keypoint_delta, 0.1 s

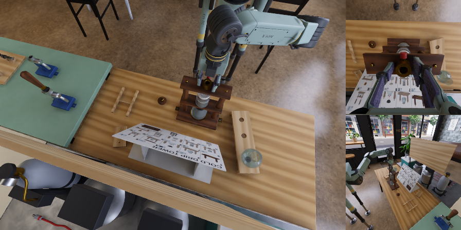R 113 538 357, -1 100 -1, 96 1 -28, 46. Base. Camera 843, -3 92 39, 100 3 0

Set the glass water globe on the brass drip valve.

R500500500495499502505499499 B500500500
